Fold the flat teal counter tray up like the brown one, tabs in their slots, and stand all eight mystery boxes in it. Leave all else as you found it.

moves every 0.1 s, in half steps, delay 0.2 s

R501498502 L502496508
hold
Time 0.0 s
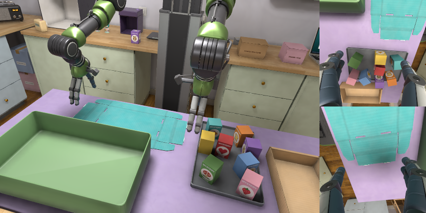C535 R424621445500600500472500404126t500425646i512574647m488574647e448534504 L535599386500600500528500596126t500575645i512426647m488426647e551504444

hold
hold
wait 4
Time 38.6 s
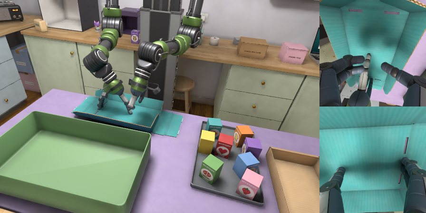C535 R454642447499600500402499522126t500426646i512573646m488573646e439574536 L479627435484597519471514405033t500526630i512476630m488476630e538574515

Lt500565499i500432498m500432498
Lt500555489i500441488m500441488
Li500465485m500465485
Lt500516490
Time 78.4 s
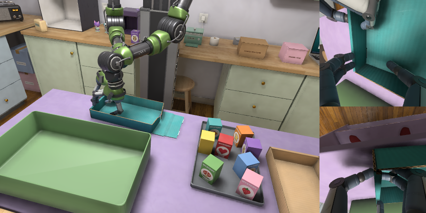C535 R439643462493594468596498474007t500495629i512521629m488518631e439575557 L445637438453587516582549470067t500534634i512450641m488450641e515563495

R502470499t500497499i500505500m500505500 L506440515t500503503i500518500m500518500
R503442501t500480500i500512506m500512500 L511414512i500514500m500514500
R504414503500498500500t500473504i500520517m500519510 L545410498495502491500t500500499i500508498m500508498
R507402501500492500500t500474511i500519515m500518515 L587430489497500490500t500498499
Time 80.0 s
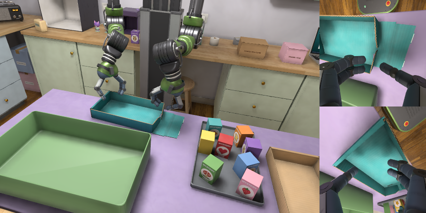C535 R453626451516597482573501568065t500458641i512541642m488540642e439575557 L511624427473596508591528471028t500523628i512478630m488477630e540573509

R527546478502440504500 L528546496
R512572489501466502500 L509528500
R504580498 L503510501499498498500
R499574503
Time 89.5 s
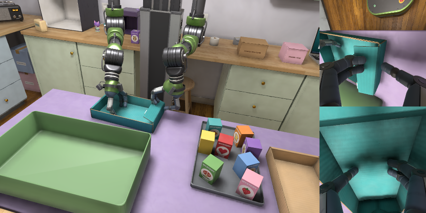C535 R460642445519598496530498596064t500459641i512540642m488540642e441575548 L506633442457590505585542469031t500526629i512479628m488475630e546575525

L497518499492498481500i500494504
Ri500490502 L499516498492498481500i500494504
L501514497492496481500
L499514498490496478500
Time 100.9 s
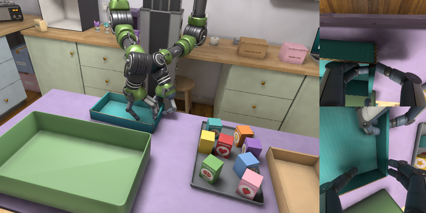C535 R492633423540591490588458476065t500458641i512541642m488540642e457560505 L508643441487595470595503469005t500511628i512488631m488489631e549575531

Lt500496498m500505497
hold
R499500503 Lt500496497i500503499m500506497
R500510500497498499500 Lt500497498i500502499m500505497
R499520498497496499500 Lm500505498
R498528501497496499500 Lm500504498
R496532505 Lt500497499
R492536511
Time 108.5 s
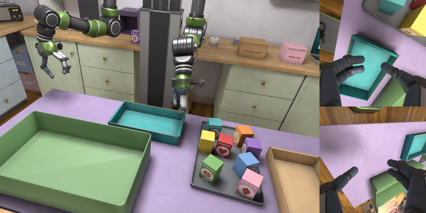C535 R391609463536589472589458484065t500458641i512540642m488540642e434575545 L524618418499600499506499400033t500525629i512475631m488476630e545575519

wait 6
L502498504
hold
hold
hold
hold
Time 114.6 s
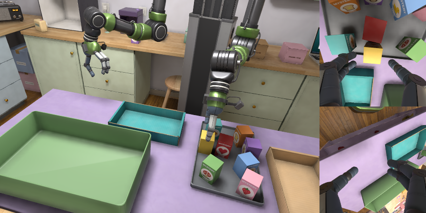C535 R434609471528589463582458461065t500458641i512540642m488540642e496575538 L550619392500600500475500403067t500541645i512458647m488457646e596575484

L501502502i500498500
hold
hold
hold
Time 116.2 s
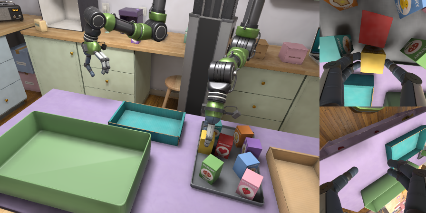C535 R434609471528589463582458461065t500458641i512540642m488540642e496575538 L550628392501600500475501403048t500533646i512468647m488468647e597575484

L499400503t500496499i500503499m500502499
L493380504t500493498i500505499m500505499
L464388513t500490497i500507498m500507498
L431410524t500491498m500507499
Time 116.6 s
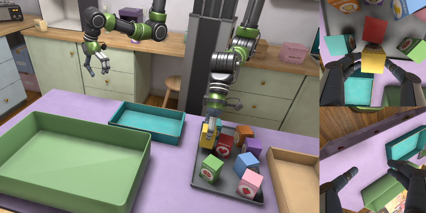C535 R434609471528589463582458461065t500458641i512540642m488540642e496575538 L549615392501600500475500403046t500532645i512469647m488468647e596575483

L399446537500498500500i500508498
L380474543m500508499
L368492547
L364500547
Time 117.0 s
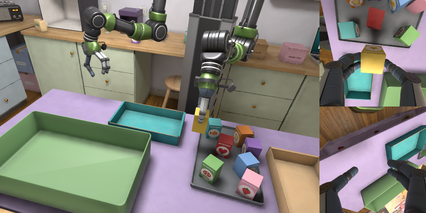C535 R434609471528589463582458461065t500458641i512540642m488540642e496575538 L536604397501600500476500403045t500531645i512469647m488469647e591574479

L364502547
L365502549
L365502549
L365502549
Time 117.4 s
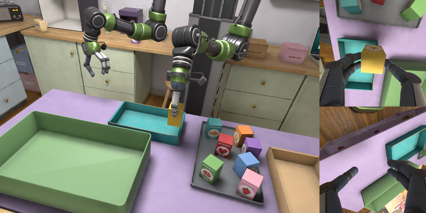C535 R434609471528589463582458461065t500458641i512540642m488540642e496575538 L514605403501600500476500403045t500531645i512469646m488469647e581571475

L364502547
L364502547
L365502549
L368504547501498502500
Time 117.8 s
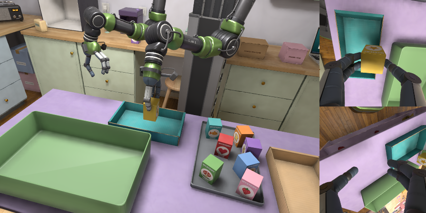C535 R433609471528589463582458461065t500458641i512540642m488540642e496575538 L491606411501600500476500403045t500531645i512469646m488469647e567566472

L386514542
L409520534
L443518522499500503500
hold
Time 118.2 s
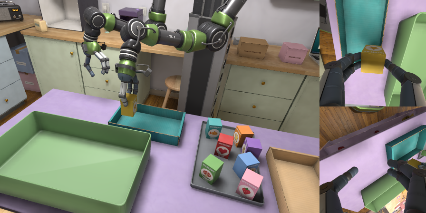C535 R433609471528589463582458461065t500458641i512540642m488540642e496575538 L473607416501600500477501403045t500531645i512469646m488469647e556560471

hold
hold
hold
hold
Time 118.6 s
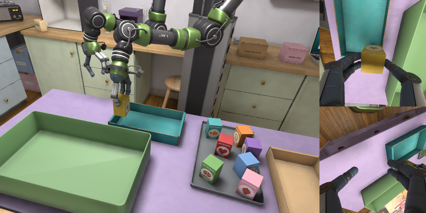C535 R434609471528589463582458461065t500458641i512540642m488540642e496575538 L468609418500600500477500403045t500531645i512469646m488469647e551557471

hold
hold
hold
L504498500
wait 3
L503524501
L504548503
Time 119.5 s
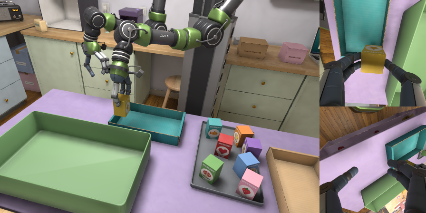C535 R433609471528589463582458461065t500458641i512540642m488540642e496575538 L468609418500600500477500403045t500531645i512469646m488469647e551557471

L504568503
L504574503
L503572501
L503566501
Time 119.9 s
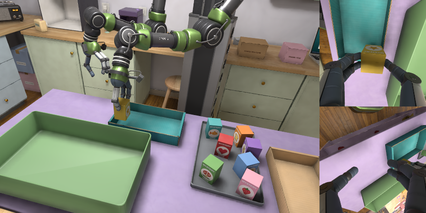C535 R433609471528589463582458461065t500458641i512540642m488540642e496575538 L468617418500600500477500403045t500531645i512469646m488469647e551557471

L503554501
L503540501
L503522501
L503510501
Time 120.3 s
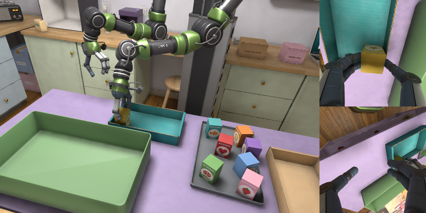C535 R433609471528589463582458461065t500458641i512540642m488540642e496575538 L468627418500600500477500403045t500531645i512469646m488469647e550556470

hold
hold
hold
hold
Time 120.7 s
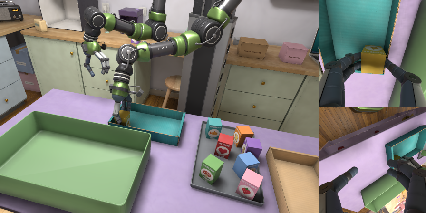C535 R434609471528589463582458461065t500458641i512540642m488540642e496575538 L468629418500600500477500403045t500531645i512469646m488469646e549556470

Lt500494499i500505499m500505499
L503500501t500498500i500502500m500502500
Lt500501500i500499500m500499500
L503494501t500502500i500498500m500498500
L504478503t500503500i500497500m500497500
L507458501t500504500i500496500m500496500
L525434500t500512500i500488500m500488500
L549422498500498500500t500512500m500488500
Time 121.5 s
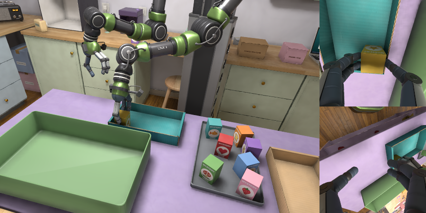C535 R433609471528589463582458461065t500458641i512540642m488540642e496575538 L468628418500600500477500403050t500534645i512467646m488467647e550557471

L584436495500496500500i500491500
L614460492500494500500
L637484492502494499500
L646494491502492499500
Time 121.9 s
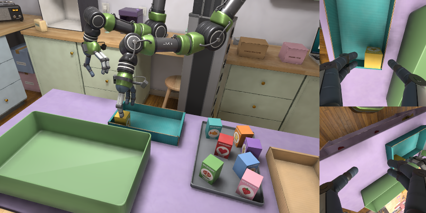C535 R433609471528589463582458461065t500458641i512540642m488540642e496575538 L476617418500600500478500402073t500546645i512456646m488455647e560563473

L648498492500492500500
L648498492500492500500
L648498492
L647498490499494498500
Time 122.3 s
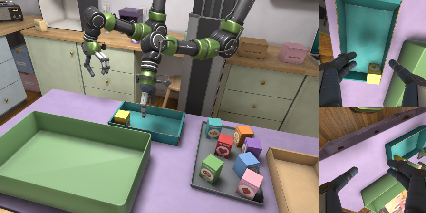C535 R434609471528589463582458461065t500458641i512540642m488540642e496575538 L499616416499600500482500402074t500546645i512455646m488455647e578571479

L647500490499492498500
L647500490499492498500
L647500490502492499500
L648498492502492499500
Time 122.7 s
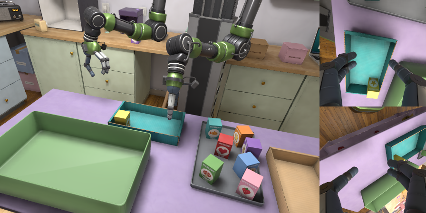C535 R434609471528589463582458461065t500458641i512540642m488540642e496575538 L522616415500600500486500401074t500546645i512455646m488455647e593575487

L647498490500492500500
L644502492499494498500
L622516495499494498500
L594526497
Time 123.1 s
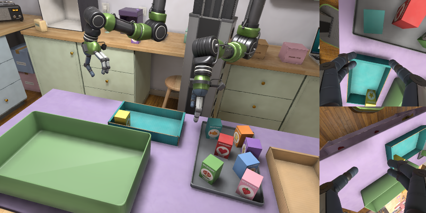C535 R434609471528589463582458461065t500458641i512540642m488540642e496575538 L546616413499600501490501400074t500546645i512455646m488455647e604575497

L558524498
L530516500
hold
hold
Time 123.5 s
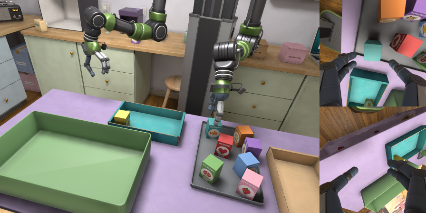C535 R434609471528589463582458461065t500458641i512540642m488540642e496575538 L560619413500600500492500400074t500546645i512455646m488455647e608575502

hold
hold
hold
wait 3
L499516503t500494500i500505500m500505500
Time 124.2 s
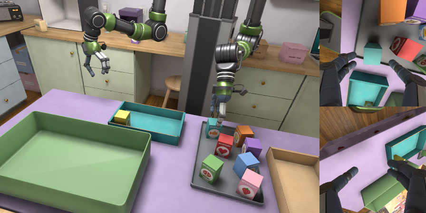C535 R434609471528589463582458461065t500458641i512540642m488540642e496575538 L561620413500600500492500400074t500546645i512455646m488455647e608575503

L499534503
L502548504i500505500m500505500
L502548504t500495500i500505500m500505500
L501534502498498501500t500495500i500505500m500505500
L501518502t500495500i500505500m500505500
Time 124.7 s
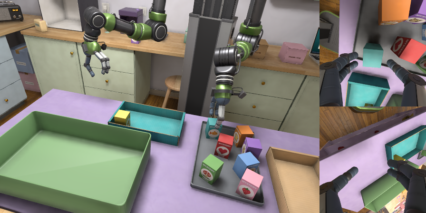C535 R434609471528589463582458461065t500458641i512540642m488540642e496575538 L561625413500600500492500400064t500541645i512460646m488459647e608575503

Lt500495500i500505500m500505500
Lt500495500i500505500m500505500
Lt500495500i500505500m500505500
L501494502t500495500i500505500m500505500
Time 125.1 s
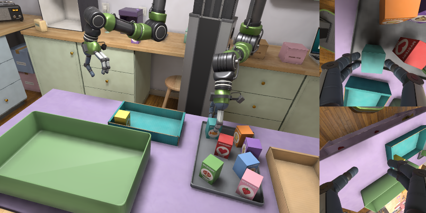C535 R434609471528589463582458461065t500458641i512540642m488540642e496575538 L561628413500600500493500400053t500535645i512465646m488465647e608575504

L501468502t500495500i500505500m500505500
L501434502t500501500i500501500m500505500
L496392502t500498500i500501500m500501500
L485366506500502500500t500494499i500504499m500503499
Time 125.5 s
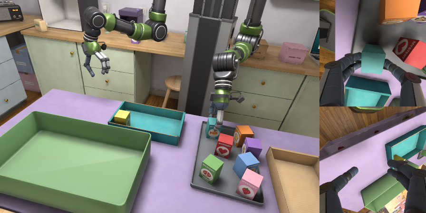C535 R434609471528589463582458461065t500458641i512540642m488540642e496575538 L561626413500600500493500400045t500531645i512469647m488469647e608575504

L444382519500504500500t500490498i500506499m500505499
L400418534502506499500i500507499
L363458545502508499500t500491498i500508499m500507499
L343482554501508502500
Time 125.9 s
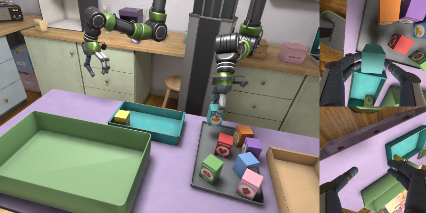C535 R434609471528589463582458461065t500458641i512540642m488540642e496575538 L556607414500600499492499400044t500530645i512469647m488469647e606575498

L335496556501508502500m500508498
L333500557501508502500
L333502557501508502500
L331502558501510502500
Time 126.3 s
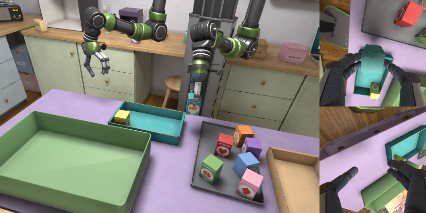C535 R434609471528589463582458461065t500458641i512540642m488540642e496575538 L531604422500600500488500401043t500530645i512470647m488470647e596575489

L331502558501510502500
L333502557500510500500
L335502556500508500500
L341504555501508502500
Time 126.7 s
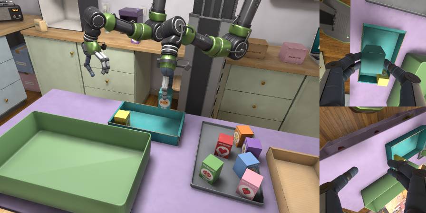C535 R434609471528589463582458461065t500458641i512540642m488540642e496575538 L503605430500600500482500402043t500530645i512470647m488470646e579572483

L366512546499508503500
L398520535
L440518524
hold
